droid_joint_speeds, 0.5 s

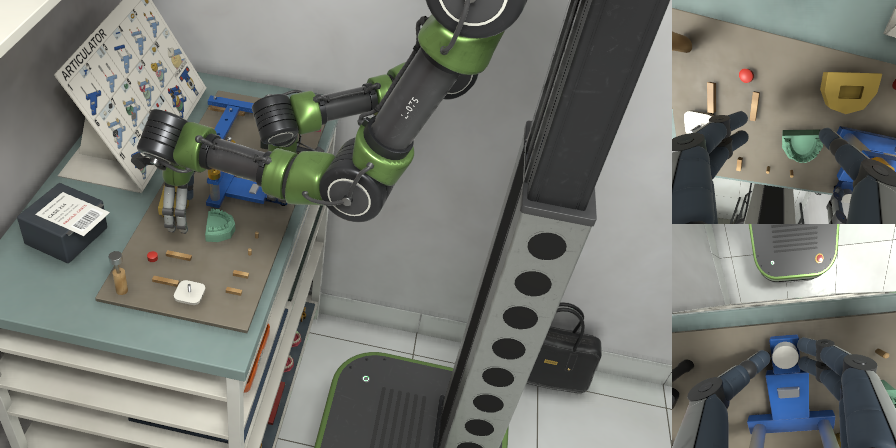R joints -32 -1 86 -34 -105 -62, 394 -96 902, 0 1 -100, -1 100 1, 30, tips 0 -24 145, 12 23 146, -12 23 146. L joints -9 13 78 39 -79 103, 545 76 953, 0 0 -100, 13 -99 0, 78, tips 0 48 146, 12 -48 147, -12 -47 147. Torso joints 831. Base. Camera 102 1089 1947, 10 -72 -68, -97 -21 8

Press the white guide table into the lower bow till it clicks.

[-0.02, -0.01, 0.09, -0.01, -0.08, -0.04, 0.73, 0.000, -0.003, 0.000, 0.000, 0.000, 0.000, 0.000, 0.000, 0.000, 0.00, 0.00, 0.00, 0.00, 0.00, 0.00, 0.38, 0.000, 0.000, 0.000, 0.000, 0.000, 0.000, 0.000, 0.000, 0.000, 0.000, 0.000, 0.000, 0.000]
